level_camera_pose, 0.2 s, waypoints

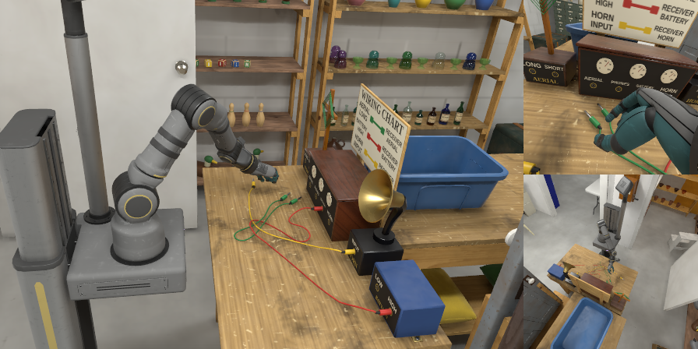R 64 756 1340, 11 83 54, 98 0 -20, 13, tips 13 21 104, 13 58 105, 5 36 62. Base. Camera 847, 3 48 88, 100 -6 0
R516689585511583554598500480013t500500500i500500500m500500500 B500500500

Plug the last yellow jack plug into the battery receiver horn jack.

R509694598502583555600500497014
